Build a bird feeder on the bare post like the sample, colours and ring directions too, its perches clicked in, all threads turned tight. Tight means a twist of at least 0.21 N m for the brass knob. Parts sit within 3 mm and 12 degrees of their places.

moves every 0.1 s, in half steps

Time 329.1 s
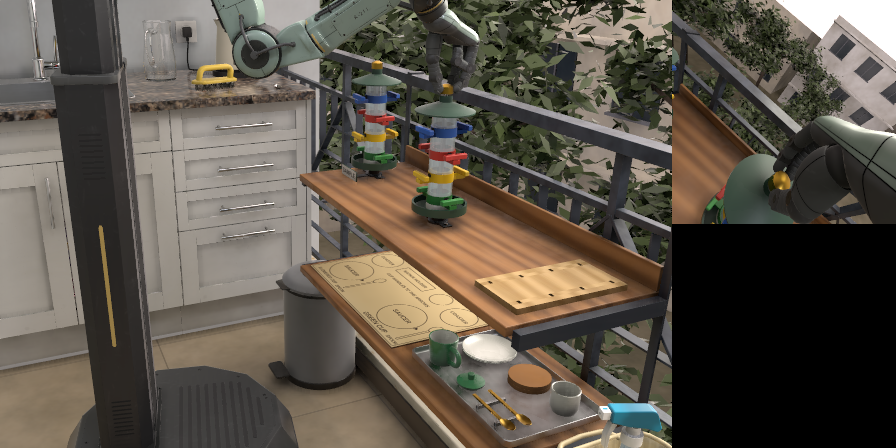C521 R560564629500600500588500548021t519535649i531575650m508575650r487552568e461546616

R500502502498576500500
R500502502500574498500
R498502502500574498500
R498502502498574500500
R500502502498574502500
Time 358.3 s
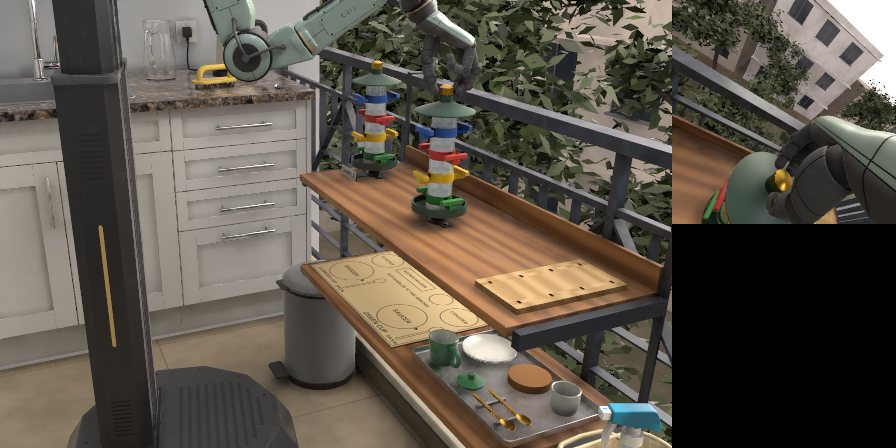C521 R559565629499600499596501528034t520530648i531582649m508583649r486548576e456548619

R500500500502422500500i500501501r500500504
R500500500502420500500
R500498498502418500500
R502498498502414500500
R502498500502418500500
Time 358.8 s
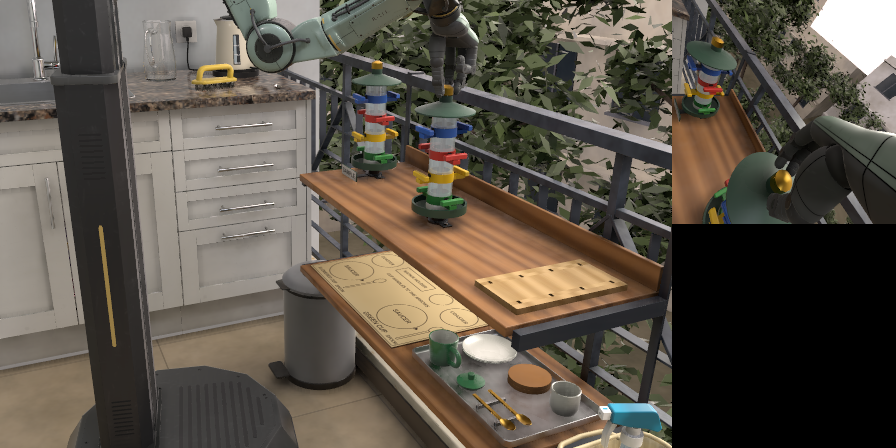C521 R559565629500600499550501587035t519529648i531583650m508583649r486548580e471542613

R500498500502448500500
R500498500
hold
hold
hold
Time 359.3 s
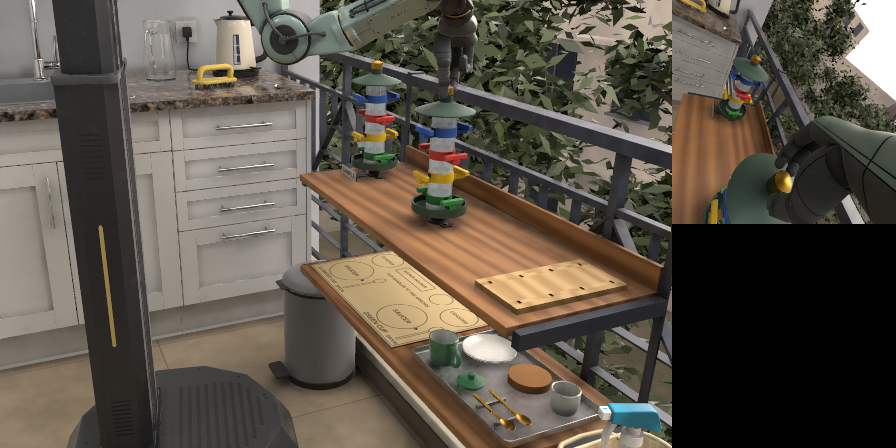C521 R559565629500600500529500596035t519529648i531583650m508583649r486548580e477538612

R502500500
hold
R502500502
hold
R500500500
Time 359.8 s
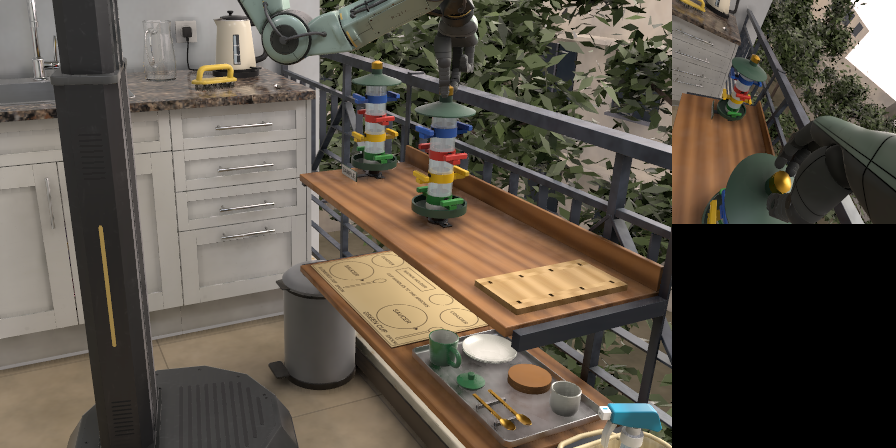C521 R560565629500600500529500596035t519529648i531583650m508583649r486548580e477538612

hold
Rt500501501i500497500m500499501
Rt500504501i500494500m500496501
Rt500505500i500494500m500495500
Rt500506500m500494500
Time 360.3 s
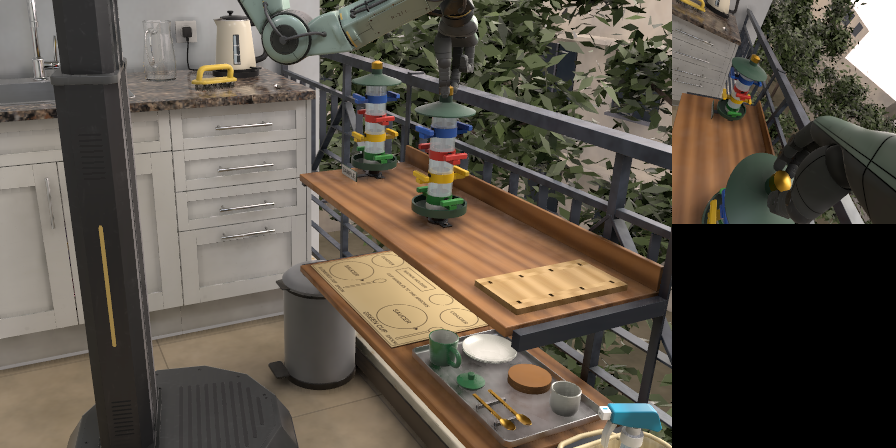C521 R560565629500600500529500596027t519532649i531577650m508579650r486548580e477538612

Rt500506499i499497499m500497499
Rt501512497i499495498m500496498r500501497
R500500500500506500500t500503500i500499500m500499500r500500501
R500500502500536500500t500506499i500498500m500498500r500500501
R500500502500570500500t501512497i499495499m500494499r500500498
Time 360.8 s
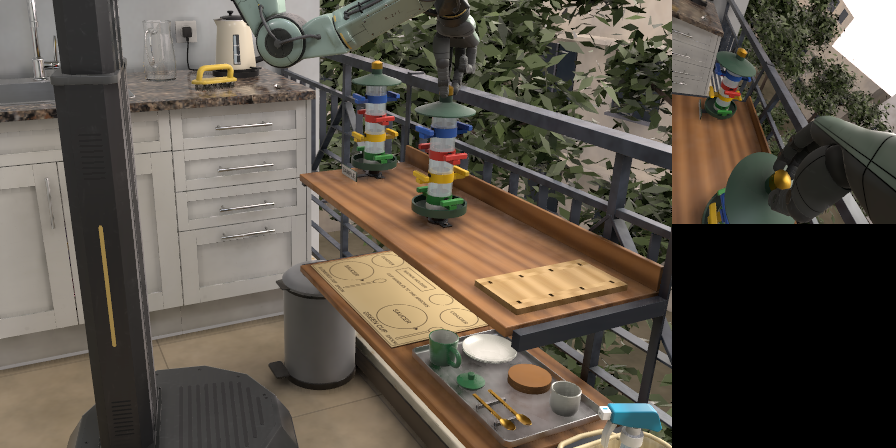C521 R560565629499600500547501588022t518535649i531576650m508576650r486548580e474540612

R498500502500584498500t502519495i498491498m500492497
R500498502498584498500t503513496i499494498m500495498r500500496
R500498502498580500500t503508498i499497499m500498499r500500497
R500498502500578500500t503506498i500498499m500499499r500500497
R500498502500576498500t503505499r500500497
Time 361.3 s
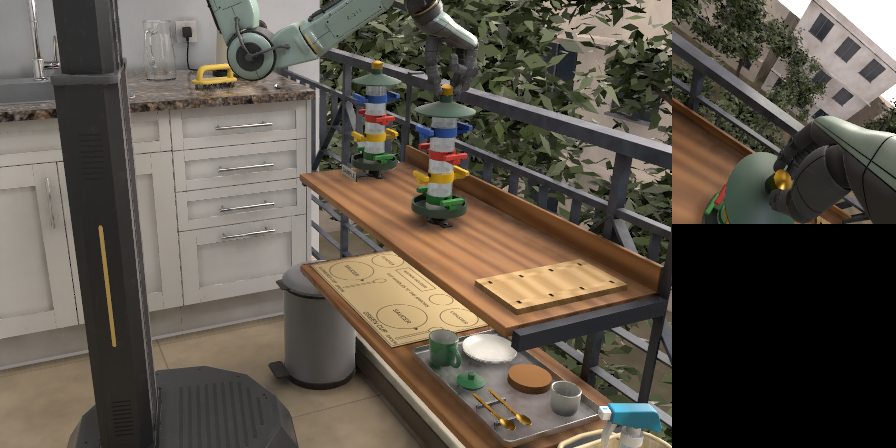C521 R560565629499600500595501531022t518535649i531576650m508576649r486549574e458547618

R500498502498574498500t503504499i500498500r500501497
R500498502498574500500t503508498i499497499m500498499
R502498502498574500500t503512497i499494498m500496498r500501498
R502498502498574500500r500501498
R502498502498574500500t502514496i499493498m500495498r500501497
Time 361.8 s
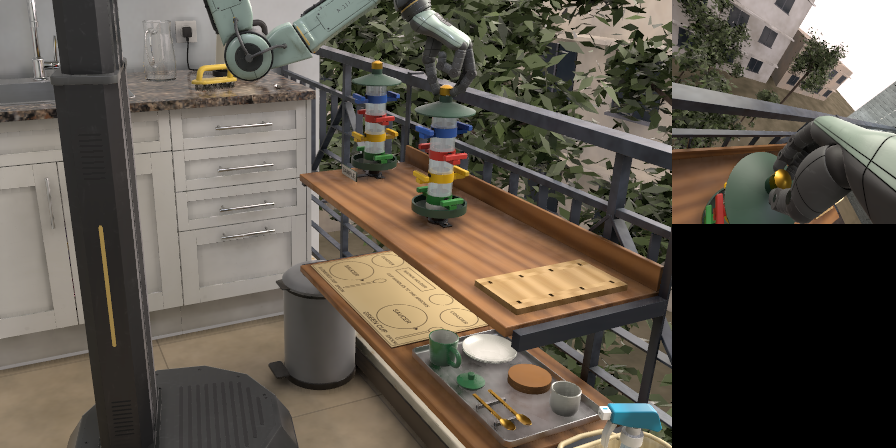C521 R559566629500600500592500462021t519536648i531575649m508576649r486550570e454549624

R502498502498576500500t503517495i498492498m500493498r500501498
R502498502498578500500t503518495r500501498
R502498500500582502500i498491497
R502496500500584502500t503516496i499492498
R502496500498558502500t503514496i499493498m499495498
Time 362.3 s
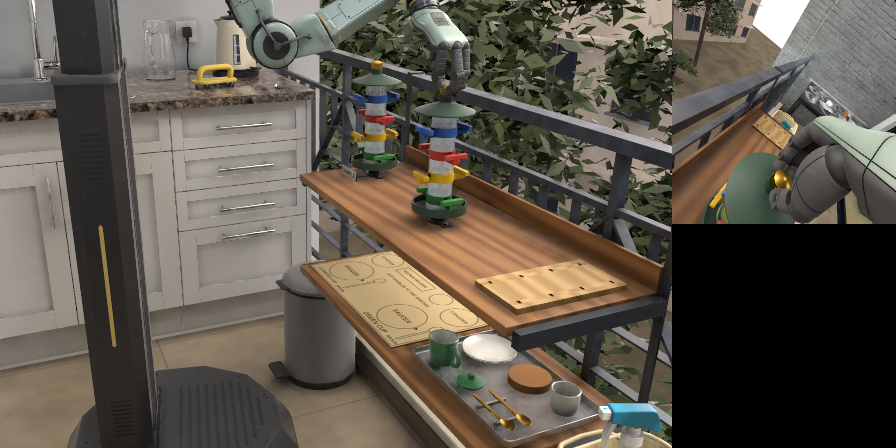C521 R560566629500600500542500409020t518536648i531575650m508575649r486551567e466544632

Rt503513497i499494499
Rt504510498i499496499m500497499
R500496500500500500500t503508498i499496499
Rt502505499i499498499m501500500
Rt501503499i499498499r500500501
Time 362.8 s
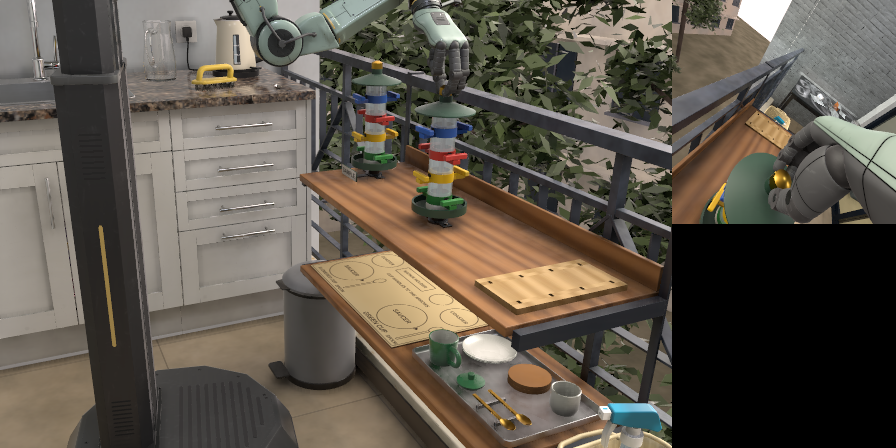C521 R559565629500600499538499408022t519535649i531576650m508576650r486551567e468542633

R502498500t501502500i500499500
R502498498500498500500t500501500i500499500r500500499
R500498498502468500500t501500500i500501500m499500500r500500499
R500500500502434500500t500500499m499501500
R498500500500420500500i500502500
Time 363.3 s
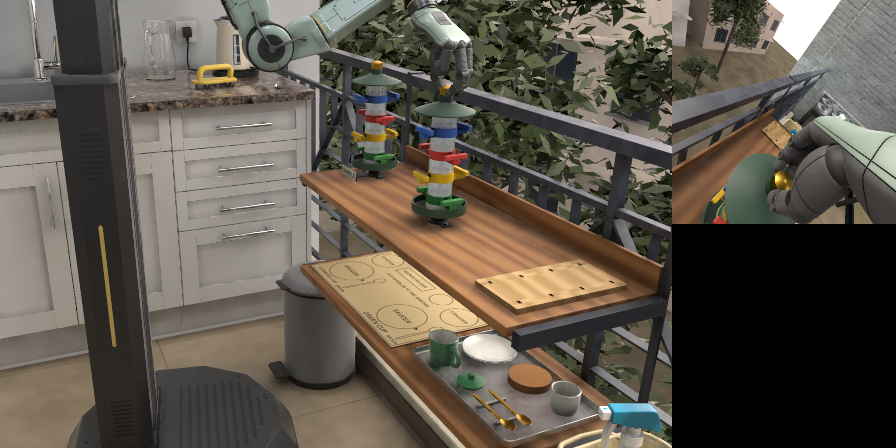C521 R560565629499600500566500425025t520533649i531577650m507577650r486551567e463545631

R498500500500418500500t499498500i500503500m500502500
R498500498500422500500t499495500i500506500m500506500r500499503
R500502498500424498500t500495500m501505500r500499506
R500502500502426498500t500497500r500499506
R498502500502426500500t501500500r500499507
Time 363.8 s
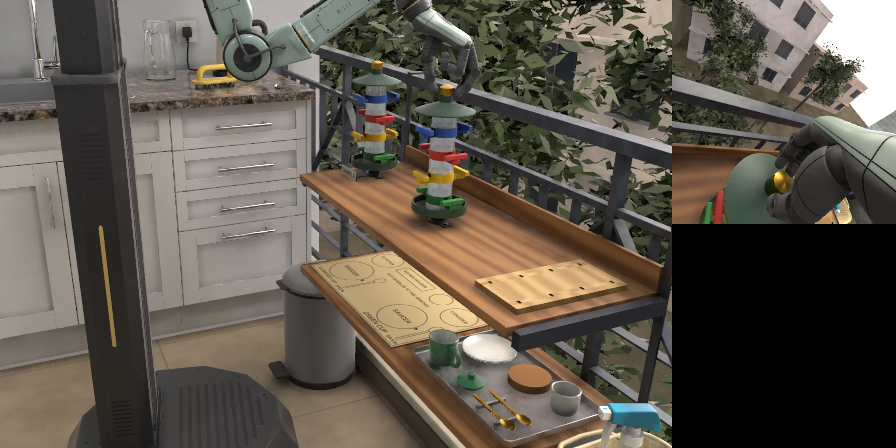C521 R560565629500600499599500489036t519528649i531583650m508582650r486550573e454549623

R498500500502426500500t500501500m500501500r500499506
R500502500502426500500r500499505
R500502500502426500500r500499503
R500502500502424500500
R500502500500422500500
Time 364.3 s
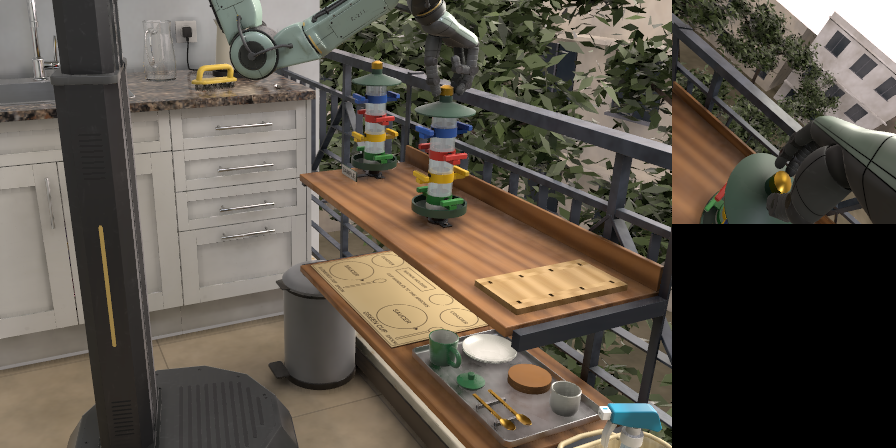C521 R560565629501600499582500557035t519529649i531583650m508583650r486548579e460547617

R498500500500420502500
R498500500502416502500
R500500500502414502500
R500500498502438502500
R500500500502474502500
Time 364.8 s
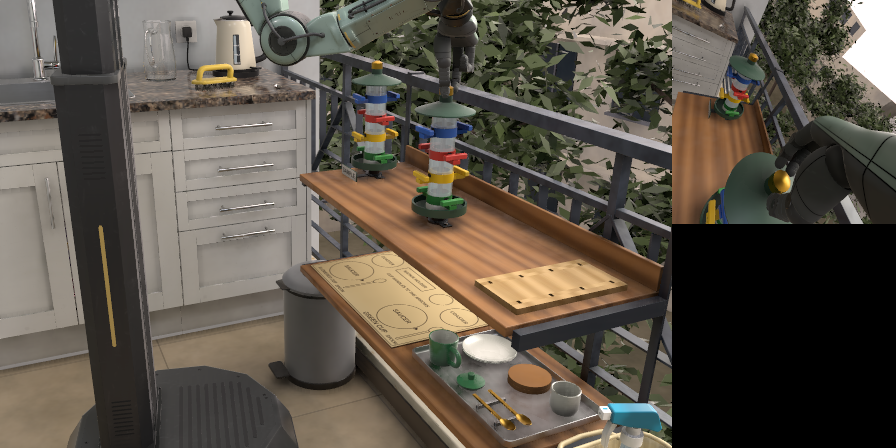C521 R560565629501600500529500596035t519529649i531583650m508583650r486548579e476539612

hold
hold
hold
hold
Rt500502500i500497500m500497500
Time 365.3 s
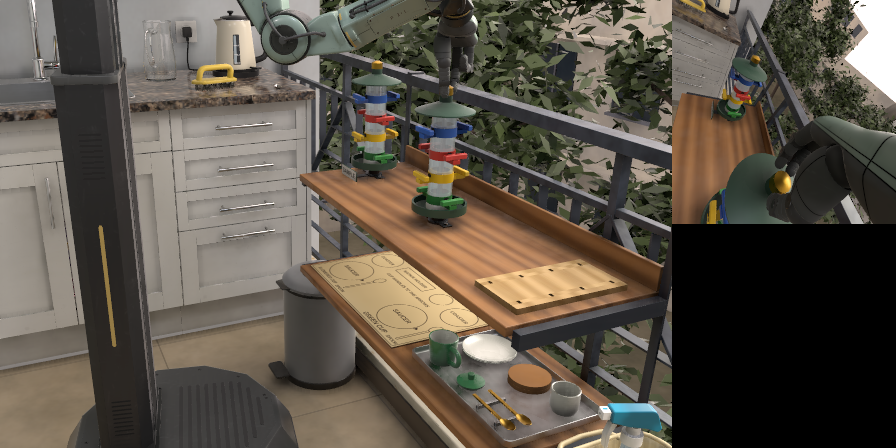C521 R560565629500600500529500596035t519529649i531583650m508583650r486548579e477538612

Rt500505500i500495500m500495500
Ri500495500m500495500
Rt500504500i500495500m500495500
Rt500501500i500499500m500499500
R500500500t501506499i499498499m500498499r500500499
Rt501513496i499496498m500496497r500500496
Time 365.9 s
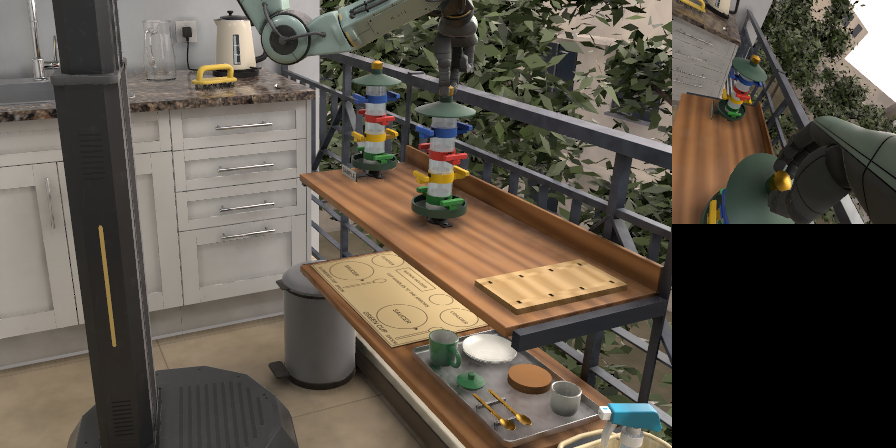C521 R560565629500600500529500596025t519533649i531577650m508577650r486548579e477538612

Rt502518495i499493498m500493497
R500500500500512500500r500500496
R500498502500546500500t501517495i499492498m499492497r500500497
R500498502498574500500m499492498r500500497
R500498502498584500500t502517495r500501497
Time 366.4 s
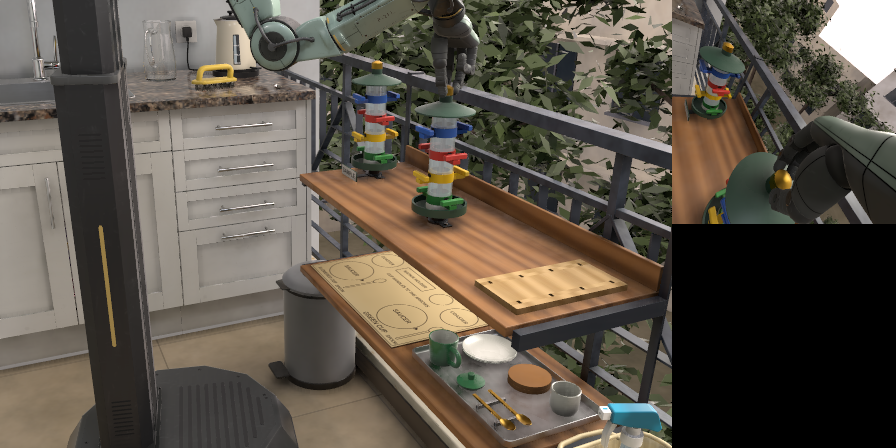C521 R560565629499600500557501582020t519536648i531575649m508575649r487548573e469543613

R500498502500582498500r500501497
R502498502500580498500
R502498502498576500500r500501497
R500498502498574500500
R502498502498574500500
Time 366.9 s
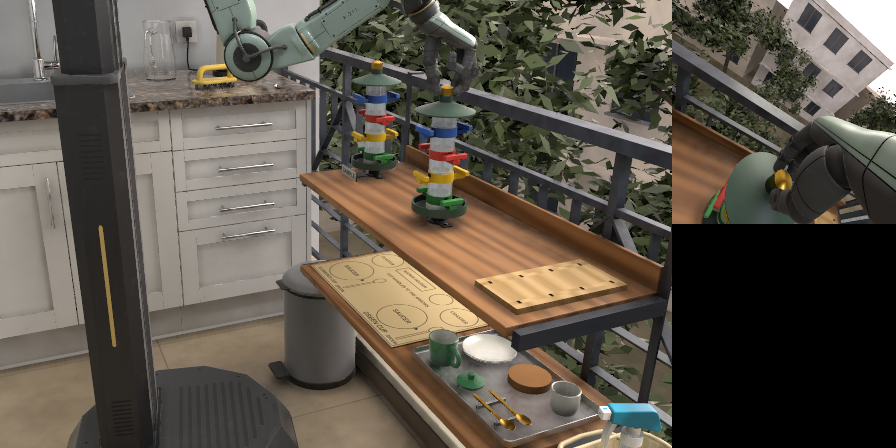C521 R559565629499600500598500522020t518536648i531575649m507575649r486550569e455548620

R502498500498574500500r500502498
R502498500498574500500
R502498500498576500500
R502498500500576500500
R502498500500576500500
